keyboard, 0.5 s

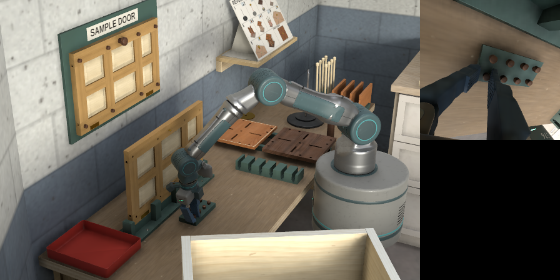R -60 1279 2058, 12 97 22, 46 -25 85, 20. Base. Camera 1310, 0 43 90, 100 0 0

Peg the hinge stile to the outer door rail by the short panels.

> d1 x11
